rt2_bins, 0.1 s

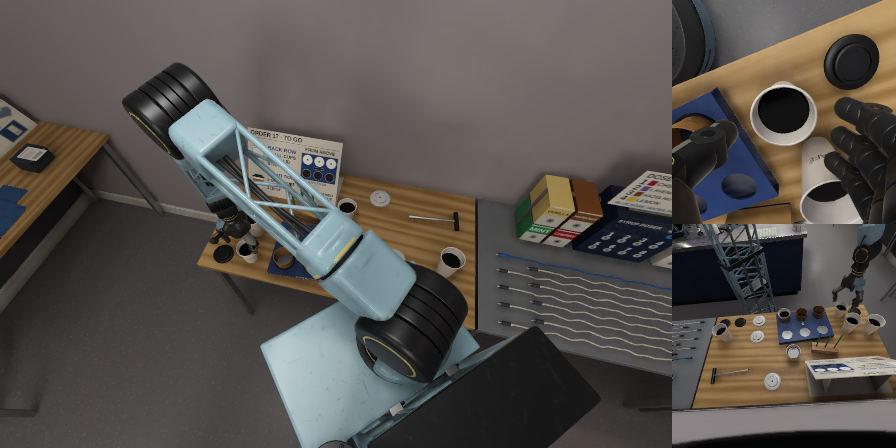R 678 190 142, 1 0 -100, 92 40 1, 89, tips 0 -57 176, 30 55 178, 0 55 178, -30 54 178. Base. Camera 1 169 1176, 47 -26 -84, -49 -87 0

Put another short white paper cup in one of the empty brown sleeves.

0 128 128 126 128 127 129 105 128 128 128 128 128 128 128 128 128 128 128 128 128 128 128
